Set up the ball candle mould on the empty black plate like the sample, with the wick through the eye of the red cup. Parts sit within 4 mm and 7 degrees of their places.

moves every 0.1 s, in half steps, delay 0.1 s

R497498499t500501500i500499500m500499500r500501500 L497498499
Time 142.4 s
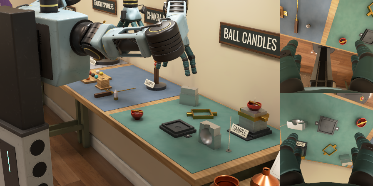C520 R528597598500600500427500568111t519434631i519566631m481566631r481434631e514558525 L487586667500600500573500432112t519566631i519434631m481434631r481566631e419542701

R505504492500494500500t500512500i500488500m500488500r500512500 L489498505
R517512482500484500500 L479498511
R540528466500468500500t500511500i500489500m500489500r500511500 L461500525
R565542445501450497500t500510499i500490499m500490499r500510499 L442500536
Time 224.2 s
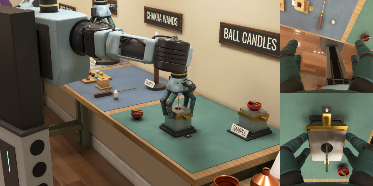C520 R531640604500600500415500447079t518453631i519548631m481548631r481453631e519569530 L455586688500600500573500432112t519566631i519434631m481434631r481566631e386545717

Ri500504500m500505500r500494500
Rm500501500r500498500
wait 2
R497488499
R494478502502502499500
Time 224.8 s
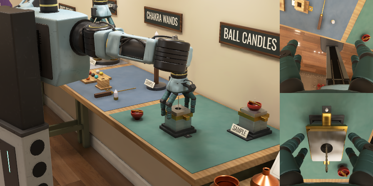C520 R531640604500600500415500447088t518448631i519552631m481552631r481448631e519569530 L455586688500600500573500432112t519566631i519434631m481434631r481566631e385545717

R481460512502512499500
R464448522500524500500
R440442540500540500500
R421448555498554501500
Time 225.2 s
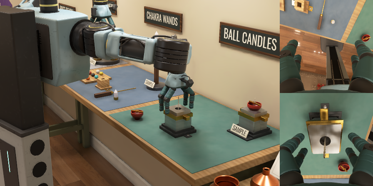C520 R528633606500600500411500454088t518448631i519552631m481552631r481448631e520568531 L455586688500600500573500432112t519566631i519434631m481434631r481566631e386545717

R405470567500564500500e544480574 Le502500499
R397498572499570503500
R393528574501572502500
R394550572501572502500
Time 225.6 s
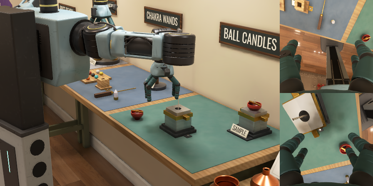C520 R515629616501600500401501485088t518448631i519552631m481552631r481448631e526566541 L455586688500600500573500432112t519566631i519434631m481434631r481566631e385545717

R400564566501566502500
R413566557501556502500
R436554540501540502500
R459540526501526502500
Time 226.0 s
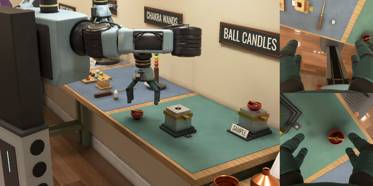C520 R496640629501600499404501528088t518448631i519552631m481552631r481448631e533567566 L455586688500600500573500432112t519566631i519434631m481434631r481566631e385545717

R479522511
hold
hold
hold
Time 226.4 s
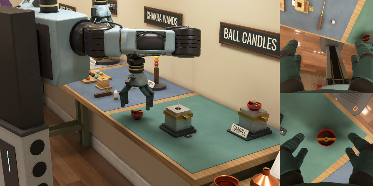C520 R492643631500600499407500536088t518447631i519552631m481552631r481448631e533569570 L455586688500600500573500432112t519566631i519434631m481434631r481566631e385545717

hold
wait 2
R502500499
hold
hold
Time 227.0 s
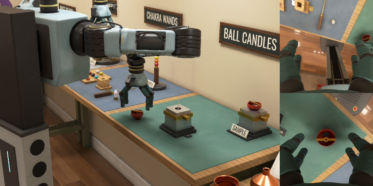C520 R492643631500600500407500536088t518447631i519552631m481552631r481448631e533569570 L455586688500600500573500432112t519566631i519434631m481434631r481566631e385545717

hold
R497506499t500506500i500495500m500494500r500506500
R497512499t500513500i500489500m500488500r500512500
R497522499i500489500e501500509
R499528498t500511500i500489500m500489500r500511500e499506510
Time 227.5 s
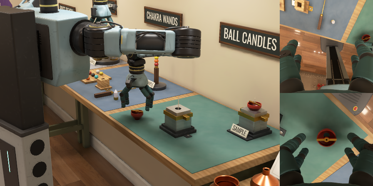C520 R493645632500600500407500536074t518456631i519546631m481546631r481455631e533570570 L455586688500600500573500432112t519566631i519434631m481434631r481566631e385545717

R499530498t500505500i500496500m500496500r500505500
R499528498t500504500i500496500m500495500r500505500
R499520498502500499500t500501500i500499500m500499500r500501500
R499514498t500506499i500491499m500491499r500509499
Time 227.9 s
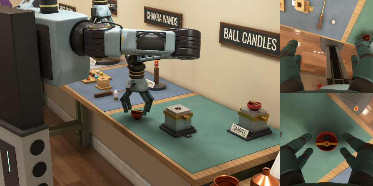C520 R493650631500600500407500536060t518463631i519540631m481539631r481462631e533571571 L455586688500600500573500432112t519566631i519434631m481434631r481566631e385545717

Rt500501500i500497500m500498500r500502500
R497504499t500505499i500493499m500493499r500507499
Rt500498500i500501500m500501500r500498500
hold
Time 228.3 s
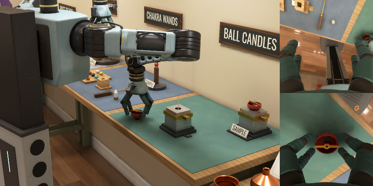C520 R493652632500600500407500536051t518467630i519534631m481534631r481467631e533572571 L455586688500600500573500432112t519566631i519434631m481434631r481566631e385545717

hold
Rt500506500i500494500m500494500r500506500
Rt500512500i500488500m500488500r500512500
Ri500488500m500488500r500512500
Rt500501501i500497500m500497500r500503500
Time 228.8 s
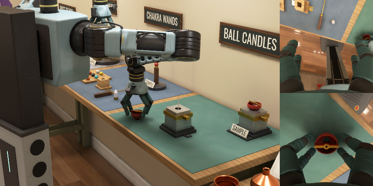C520 R493652632500600500407500536045t518470631i519531631m481530631r481469631e533572571 L455586688500600500573500432112t519566631i519434631m481434631r481566631e385545717

Rt500504499i500492498m500492498r500508498
Rt500506499i500491498m500490498r500509498
hold
Rt500506499i500491498m500491498r500509498
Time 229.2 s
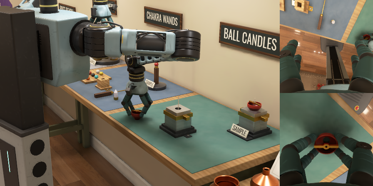C520 R493652632500600500407500536033t518475631i519524631m481524631r481476631e533572571 L455586688500600500573500432112t519566631i519434631m481434631r481566631e385545717

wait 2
R511482491500512500500
R523464481500524500500
R548434463500544500500
R567410448500558500500
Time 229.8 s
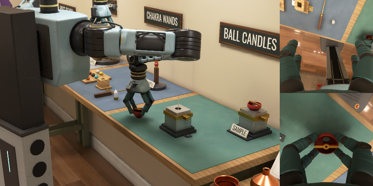C520 R495648630500600500410500544032t519476631i519524631m481524631r481476631e533571568 L455586688500600500573500432112t519566631i519434631m481434631r481566631e385545717

R585392437500568500500
R596386428500568500500
R601384424498560501500
R601388424498548501500
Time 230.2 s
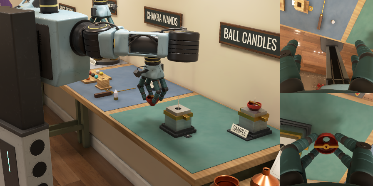C520 R513628617500600501436499577032t519476631i519524631m481524631r481476631e526566542 L455586688500600500573500432112t519566631i519434631m481434631r481566631e385545717

R597406429498530501500
R585432437
R566466451
R544490465
